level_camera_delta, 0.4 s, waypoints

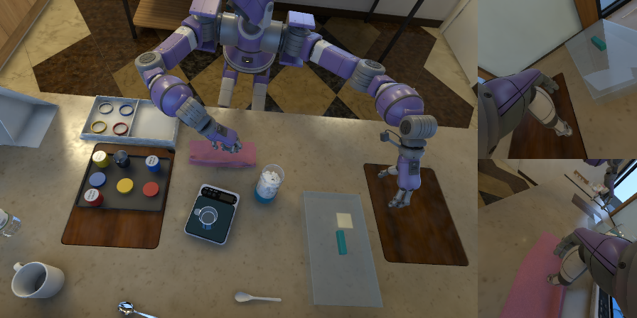R 22 804 510, 0 100 0, 100 0 -7, 46, tips 15 16 124, 24 77 125, 7 77 125, -10 41 66. L 553 747 344, 0 100 0, -12 0 99, 88, tips 15 5 124, 24 -98 126, 7 -98 125, -10 -40 66. Base. Camera 1697, 8 86 50, 100 -9 0

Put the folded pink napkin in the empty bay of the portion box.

R500529500500489500501t500500500i500500500m500500500r500500500 L500500500500500500499t500500500i499500499r500500500
